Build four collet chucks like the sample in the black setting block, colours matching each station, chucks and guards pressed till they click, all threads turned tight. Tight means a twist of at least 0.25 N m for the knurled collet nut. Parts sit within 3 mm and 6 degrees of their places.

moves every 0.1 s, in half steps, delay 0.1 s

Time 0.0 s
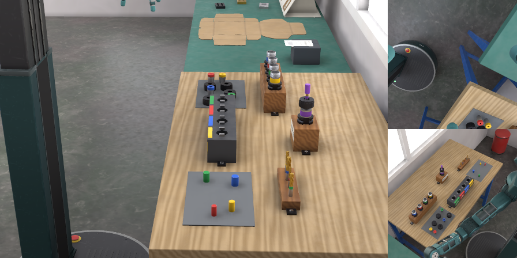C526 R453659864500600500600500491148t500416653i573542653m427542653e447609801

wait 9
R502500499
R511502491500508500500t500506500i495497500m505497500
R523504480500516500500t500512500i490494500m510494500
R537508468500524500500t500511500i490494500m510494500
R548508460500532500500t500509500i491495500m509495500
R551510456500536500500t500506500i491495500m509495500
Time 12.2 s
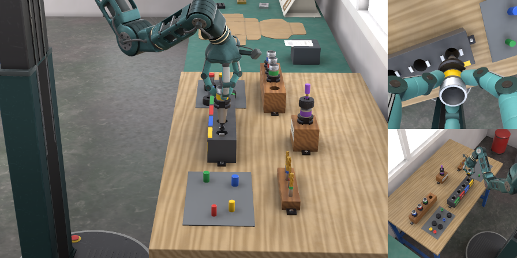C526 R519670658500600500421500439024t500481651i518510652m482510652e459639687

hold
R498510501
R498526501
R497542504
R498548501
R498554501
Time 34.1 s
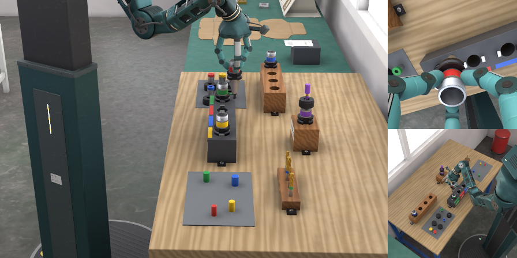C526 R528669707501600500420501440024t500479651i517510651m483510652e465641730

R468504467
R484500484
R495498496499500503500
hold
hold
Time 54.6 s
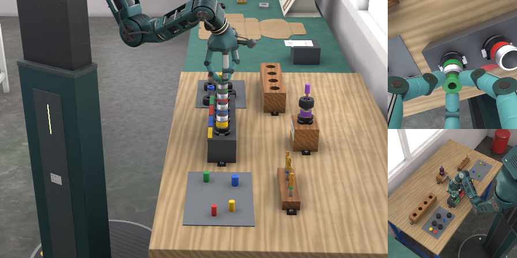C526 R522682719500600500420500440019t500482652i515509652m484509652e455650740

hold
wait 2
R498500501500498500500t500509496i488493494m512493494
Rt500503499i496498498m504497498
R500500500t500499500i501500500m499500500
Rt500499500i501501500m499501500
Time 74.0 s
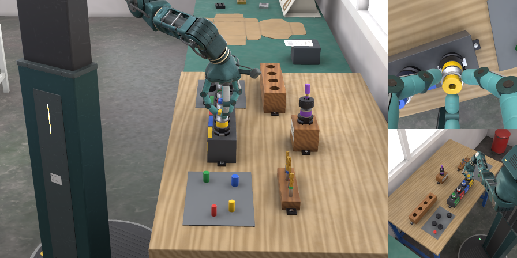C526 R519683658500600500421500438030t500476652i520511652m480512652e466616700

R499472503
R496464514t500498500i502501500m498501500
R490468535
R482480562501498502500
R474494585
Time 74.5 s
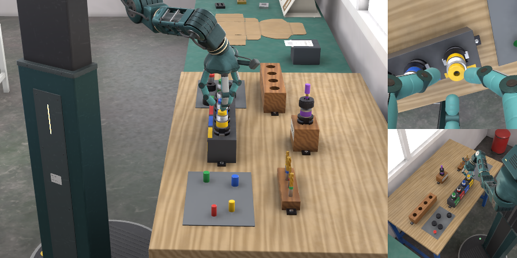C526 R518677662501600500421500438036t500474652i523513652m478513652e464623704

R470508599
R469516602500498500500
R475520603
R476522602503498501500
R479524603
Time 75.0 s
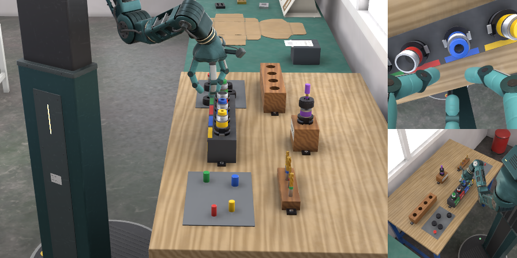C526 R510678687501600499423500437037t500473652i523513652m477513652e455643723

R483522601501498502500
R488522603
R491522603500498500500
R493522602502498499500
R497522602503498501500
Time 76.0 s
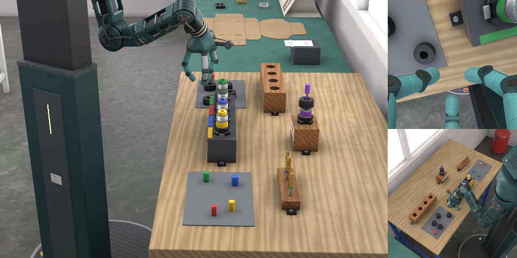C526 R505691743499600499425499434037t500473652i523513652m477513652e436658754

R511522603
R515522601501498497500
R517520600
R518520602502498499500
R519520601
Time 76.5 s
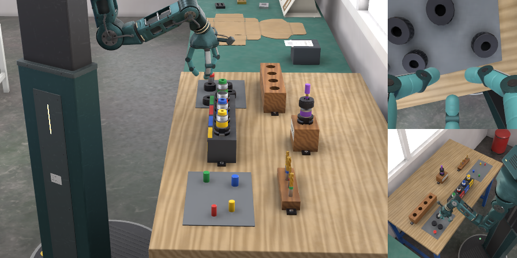C526 R509696771500600499426499432037t500473652i523513652m477513652e433658760

R522520598502498499500
R522518590502496499500
R519516576
R513512557
R509506534
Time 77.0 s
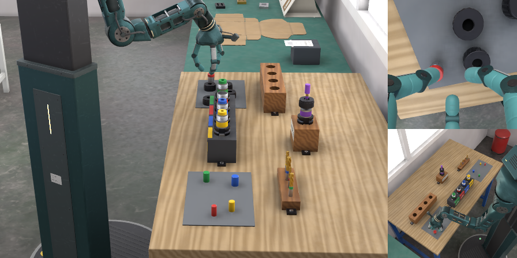C526 R514702797499600499428499431037t500473652i523513652m477513652e440657766

R503502514
hold
hold
R501512497
R501526497t500502500i498499500m502499500
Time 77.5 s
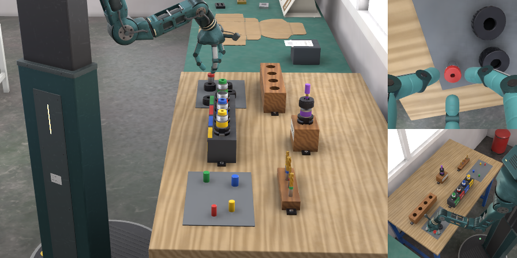C526 R515702801500600500428500431037t500473652i523513652m477513652e441657767

R500526500t500504500i496498500m504498500
R500520500i496498500
R500512500t500504500i496497500m504498500
Rt500504500i496497500m504498500
Rt500504500i496497500m504498500
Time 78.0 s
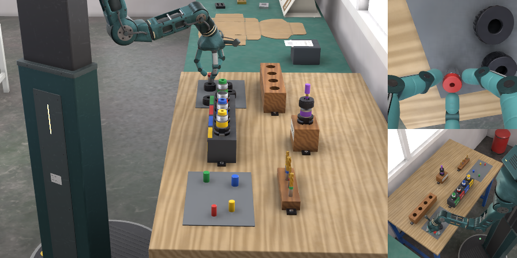C526 R515708801500600500428500431028t500477652i519511653m481511652e441657767

Rt500504500i495497500m504498500
Rt500499500i499499500m501500500
Rt500504498i493496496m506496497
Rt500509495i487493492m512493493
Rt500513494i484490490m516491491
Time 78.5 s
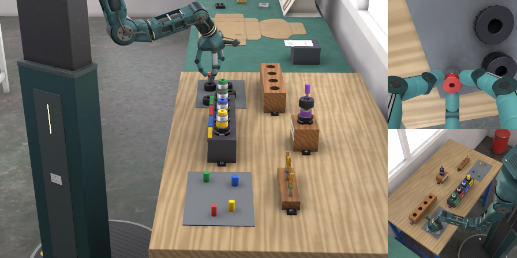C526 R515708801500600500428500431021t500480652i516509652m484509652e440657767

R500496500i485491491
R499480498
R500460496
R501438481
R501422465
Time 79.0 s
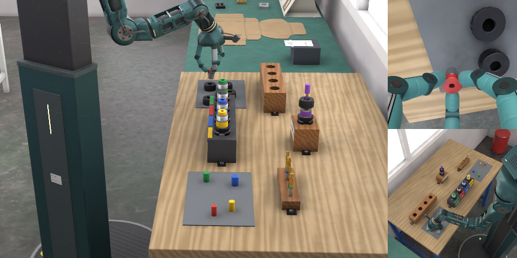C526 R515702800500600500428500431020t500481651i515509652m484509652e441657767

R503422443
R504430425
R505444413
R504456404
R506466399
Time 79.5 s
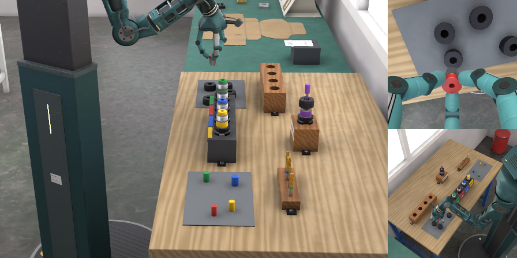C526 R516684782500600500428501431020t500482651i515509652m484509652e444656763

R506472399
R505476397
R504478395
R505478397
R506476399
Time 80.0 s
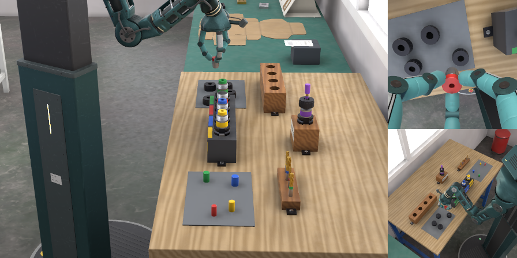C526 R517677754500600500428501430020t500482651i515509652m484509652e449654755

R506476399
R505476397
R503478398
R503478398
R505482397
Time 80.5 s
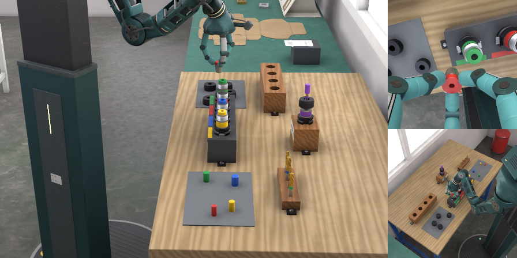C526 R519671725500600500428500430020t500482651i515509652m484509652e457649742

R505488397
R505502406
R503514418
R502524446
R502528474
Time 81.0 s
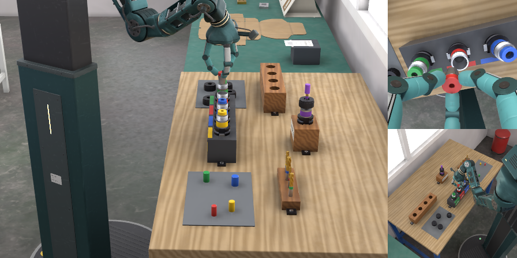C526 R520671700500600500428500431020t500482651i515509652m484509652e462642727

R501518493
hold
R498500501
hold
hold
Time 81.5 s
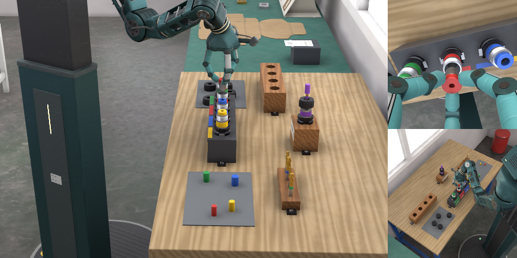C526 R520675698500600500428500431020t500482651i515509652m484509652e461641726

Rm515490491
R500504500m515490491
R500514500m515490491
R500526500m514490492
R501534502m514490492
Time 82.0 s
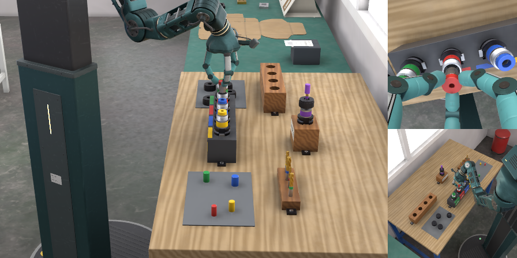C526 R521677698500600500428500431020t500481651i515509652m485509652e461642726

R501532502m514490492
R498522501m514490492
R498510501500500500500m514490492
R500504500m514490492
Rm514490492
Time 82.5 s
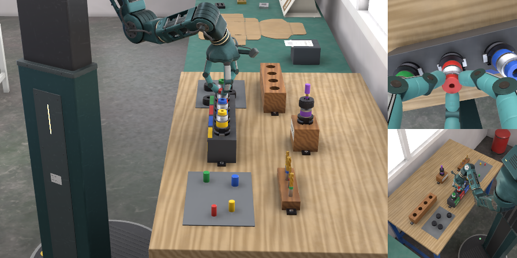C526 R520683698500600500428500431020t500482651i515509652m484509652e460643728

Rm514490492
Ri486491492m514490492
Rt500506497i493495496m507495496
Rt500499500i499500500m501500500
Ri501500500m499500500
R500500500t500498500i501501500m499501500
Rt500498500i502501500m498501500
Rt500497500i502501500m498501500
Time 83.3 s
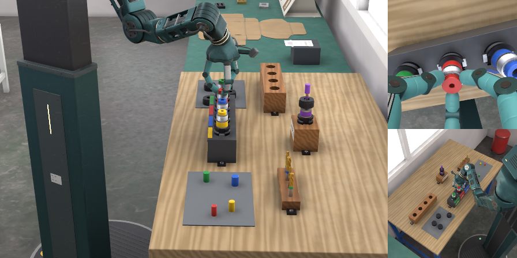C526 R521683698500600500428500431025t500479651i517510652m482510652e460643728

Ri502501500m497501500
Ri503502500
R498490501t500498500i503502500m497501500
R499472503t500498501
R499462514t500494501i505503500m495503500
R495464532t500489500i509505500m490505500
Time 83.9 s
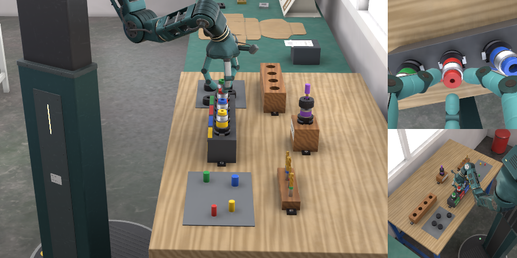C526 R520679699500600500428500431033t500475652i521512652m479512652e460643727

R492476557t500491500i509505500
R489490579
R485502593
R483510598t500499500
R484514600
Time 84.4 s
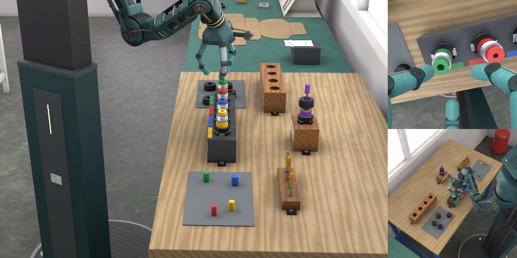C526 R517675718500600500428500431054t500465652i531518652m470518652e457648736

R484516600
R487522596
R486532590
R487548580
R491570562
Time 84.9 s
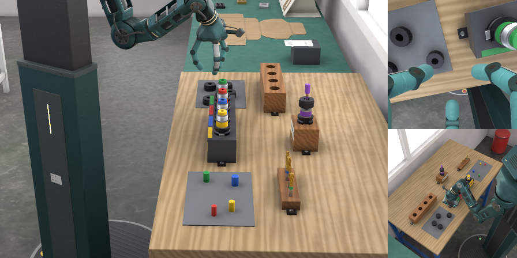C526 R513682744500600500428499431054t500465652i531518652m469518652e447655750

R494584542
R496586525
R497574511
R498554505
R499532503
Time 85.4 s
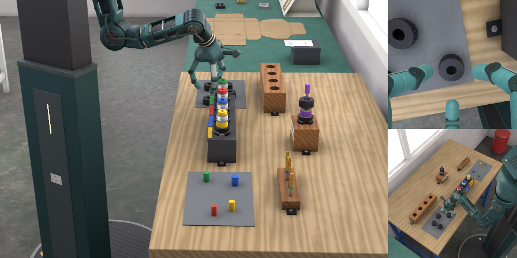C526 R512703752499600500428499431054t500465652i531518652m469518652e437658756

R500514500
hold
hold
hold
R500518500
R500536500t500502500i498499500m502499500
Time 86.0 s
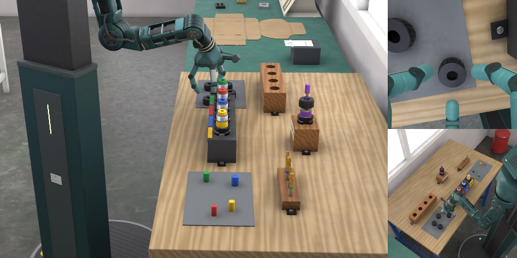C526 R512706752500600500428500431054t500465652i531518652m469518652e436658756

R500536500t500504500i496498500m504498500
R500524500t500504500
R500512500t500504500i496498500m504498500
Rt500504500i496498500m504498500
Rt500504500i496498500
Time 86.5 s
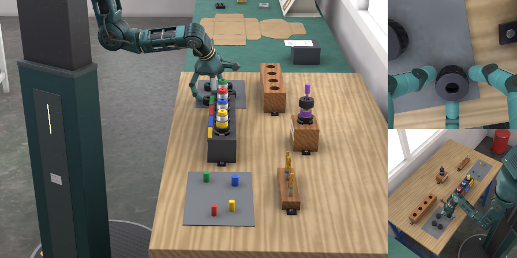C526 R512713752500600500428500431046t500469652i527516652m473516652e436658757

Rt500503499i496497499m504498499
Rt500513495i483490492m517490493
Rt500523490i472484484m528484484
Rt500523489i472484483m528484483
Rt500521491i474485486m525486486
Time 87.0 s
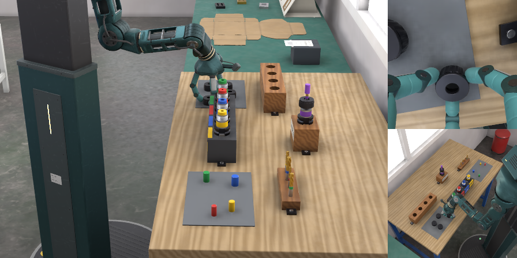C526 R512713752500600500428500431036t500473652i523513652m478513651e435658757

R500496500t500518492i477487488m521488489
R500480500t500517493i478487489
R499458498t500516493i479488489m520488490
R501434493500502500500m519489490
R501414486
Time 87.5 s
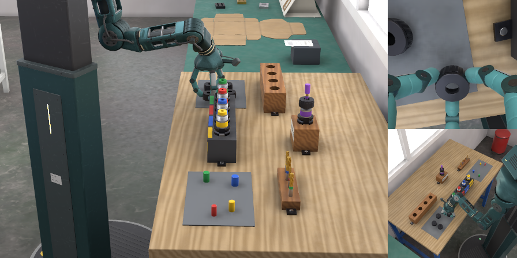C526 R512707752500600500428500431037t500473652i523513652m478513651e436658757

R503406473500502500500
R505406459500502500500
R504416441
R504428425501502502500
R506446412501504502500
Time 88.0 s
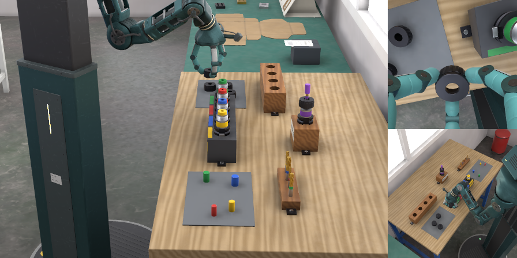C526 R513683741500600500427500432037t500473652i523513652m477513651e444656752

R506460403
R506474399498502501500
R507480396
R507484396498502501500
R507484396500502500500i480488489
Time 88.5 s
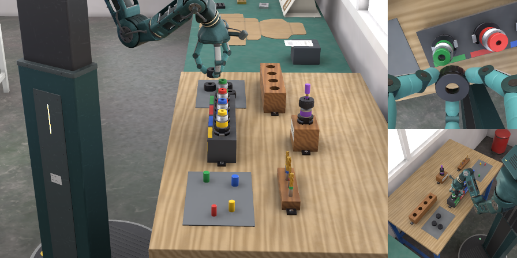C526 R515675714500600500425500434037t500473652i523513652m477513651e454650738

R507484396500502500500
R507484396
R507484396498502501500
R505486397
R507490396499502498500
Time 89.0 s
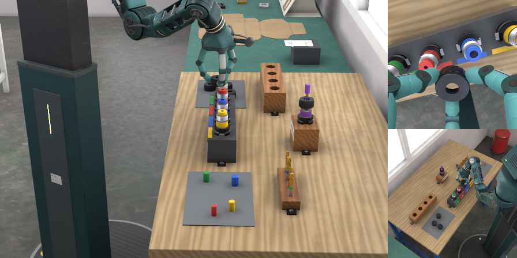C526 R517671685499600501424500435037t500473652i523513651m477513651e461638720

R507496398499504498500
R504508404i480487490
R505520417
R503530448
R502532474i480487489
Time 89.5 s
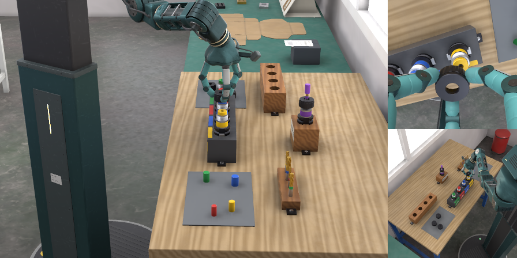C526 R518673660500600501423500437037t500473652i523513652m477513651e465620703

R500522491497502499500i480487489
Ri480487489
Ri480487490
Ri480487490
Ri480487489
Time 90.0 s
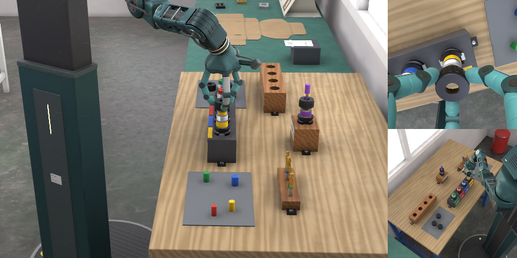C526 R518677658500600500422500437037t500473652i523513652m477513651e466617700

R501506502i481487489
R501512502i481487490
R501518502i481487490
R500520500i480487490
R500516500i480487490
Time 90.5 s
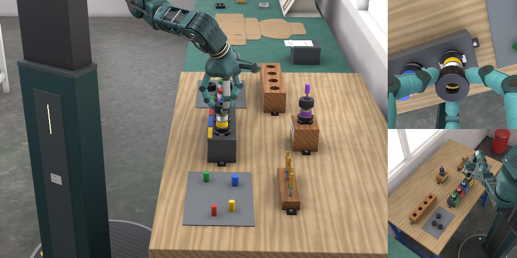C526 R519680659500600500422500437037t500473652i523513651m477513651e466616700

R500510500i481487490
R500506500i480487489
Ri480487489
Ri481487489
Ri480486489m519488490
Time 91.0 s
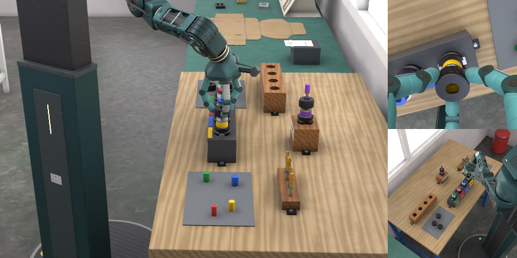C526 R518682658500600500422500437037t500473651i523513652m477513651e466616700

R500502500500506500500i480486489m519488490
R500502500500536500500t500517493i480486489m520488490
R500502500500570500500i480486489
R500502500498592501500i480486490
R500502500498604501500i480486490
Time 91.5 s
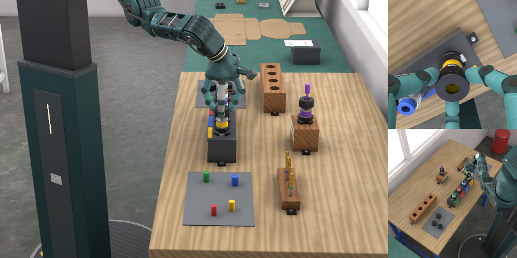C526 R518682658500600500405500468037t500473652i523513651m477513651e463623704

R500502500500610500500i480486490
R500502500499612498500i480486489
R500502500497588499500t500509497i490493496m510494496
R500500500497546499500t500501500i500500501m501500500
R500500500498492501500t500499500i501500500m499500500
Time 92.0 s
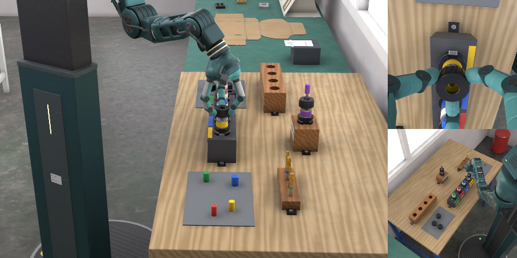C526 R519682659500600500415500553037t500473652i524514652m477513651e460636716

R500500500501438502500t500499500i501501500m499501500
R500500500501404502500t500499499
R500500500500394500500
R499500498502392499500i500500499
R501498497502392499500
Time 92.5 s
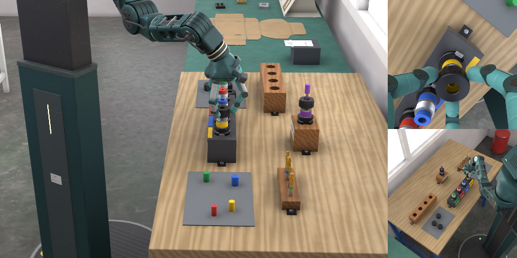C526 R518682659499600500401499487042t500470651i526515652m475514652e461631710

R502496499501416497500t500502500i495497499m504498499
R501498502501458497500t500511496i483490493m516491493
R500500500500508500500t500521491i472484485m528484484
R500500500500556500500t500522490i470483482m530483482
R500498500500586500500t500519492i475485486m526485485
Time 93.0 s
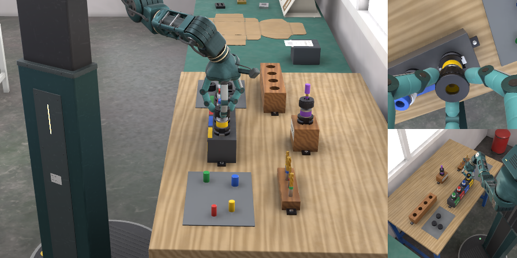C526 R519682658500600500413500451037t500473651i523513651m477513651e465620702

R501498502498598501500t500516494i477487488m524486488
R501500502498604501500t500515494i480488489m521488489
R499498503499606498500t500513495i481489491m520489490
R501498502499594498500t500509497i487493494m513492494
R501498502498556501500t500502499i497498499m503498499
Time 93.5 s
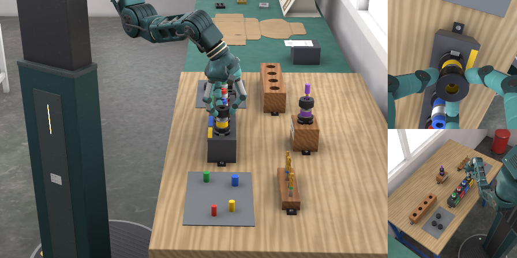C526 R518682658500600501409500540037t500473651i523513651m477513651e460635714

R501500502498508501500t500499500i501500500m499500500
R500500500498452501500
R500500500501412502500
R500500500500394500500
R499500498502392499500
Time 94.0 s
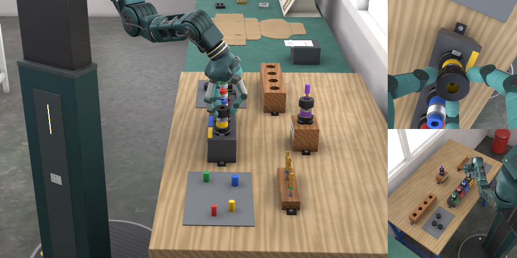C526 R518682659499600500401499513041t500471651i525514652m476514652e460634713

R501500497502394499500
R502498499502408499500t500500501m501499500
R501498502500444500500t500509498i486492495m513492495
R500498500500490500500t500518493i476486488m525486488
R500500500500542500500t500520491i473484485m527484485
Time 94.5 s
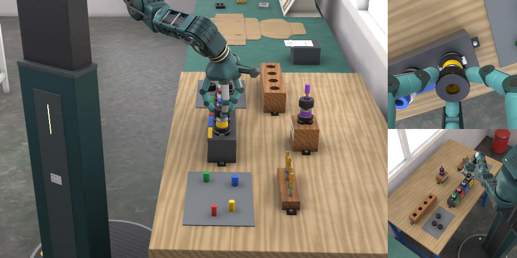C526 R519682658500600500418500443038t500473651i524514652m476514652e465618701

R500500500500578500500t500514494i479488489m521488489
R498498501497596499500t500511495i483490492m518490491
R499498503497604499500t500509496i486492493m515491493
R499498503499606498500t500508497i487493494m514492494
R501498502499602498500t500507498i490494496m511494496
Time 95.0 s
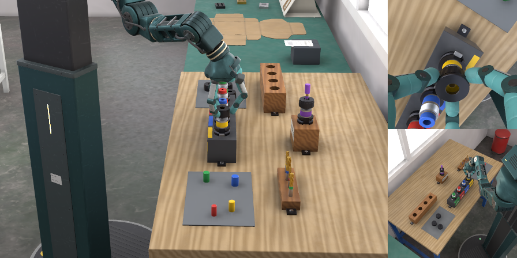C526 R518682658500600500401500517037t500473651i523513651m477513651e461632711

R501498502497570499500t500503499i496498498m504498498
R501498502498524501500t500499500i499500500m500500499
R500500500499466503500i501500500m499500500
R500500500501420502500t500499500
R499500498500398500500
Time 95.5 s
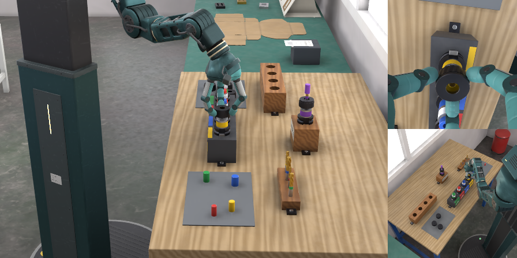C526 R519682659499600500407499537041t500471652i525515652m476514652e461636716

R499500498502394499500
R500500500502394499500
R500498500502398499500t500500501i501500501m500500501
R500498500502432499500t500502500i496498499m504498499
Rt500511497i485491494m515491494
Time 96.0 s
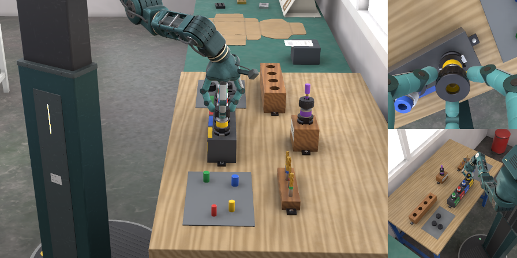C526 R519682659500600500416500446042t500471652i526515652m475514652e464622703

R500500500500528500500t500519492i475486487m524486487
R500500500498570501500t500515493i479488489m521488489
R500498500498594501500t500511495i484491492m516491492
R500498500499602498500t500508497i487493494m513492494
R501498502497606499500t500507497i489494495m512493495
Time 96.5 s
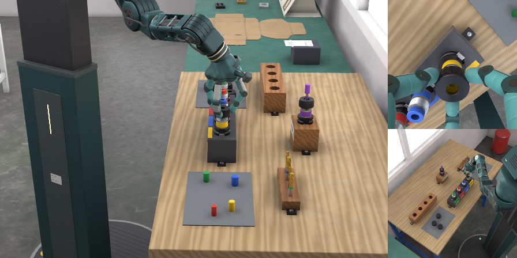C526 R518682658499600501400499491037t500473651i523513651m477513652e462628707

R499498503497606499500m511493495
R501498502499580498500t500504499i495497498m506497498
R500498500499538498500t500501500i499500500m499500500
R500498500498484501500t500499500i501500500
R500500500499432503500m499501500
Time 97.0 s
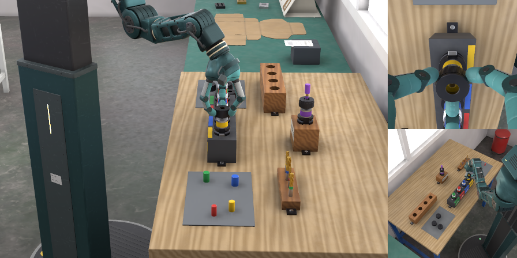C526 R519682658501600500415500553040t500472652i524514652m476514652e460636717

R500500500501402502500
R500502500502394499500
R500500500502394499500
R500500500502394499500t500498501i501500500
R500498500502420499500t500502500i495497499m505497499
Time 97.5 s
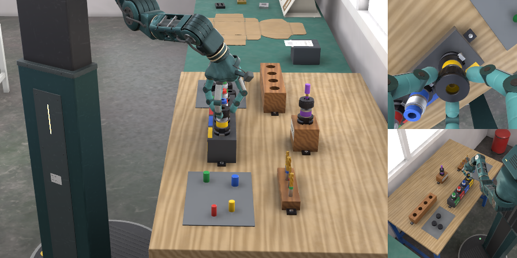C526 R519683658500600500406500465042t500471651i525515652m475515652e462627707

R500498500502462499500t500511496i484491493m516491493
R500498500500512500500t500520492i474485487m526485487
R500498500498558501500i475486486m525486486
R500498500498588501500t500514494i480489490m520488490
R501498502499600498500t500512496i483490492m517490492
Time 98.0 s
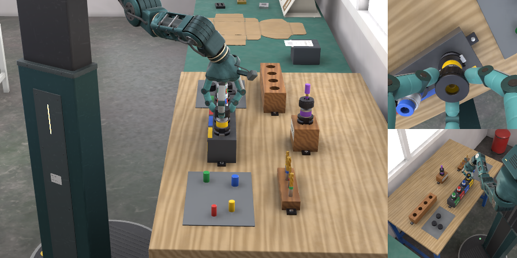C526 R518683658499600500406499467037t500473651i523513651m477513651e463623704

R501498502499606498500t500511496i485491493m516491493
R501498502498606501500t500509497i486492494m514492494
R501498502498590501500t500506498i491495497m509495497
R501498502497552499500t500501500i498499500m502499500
R501498502497502499500t500499500i501500500m499500500
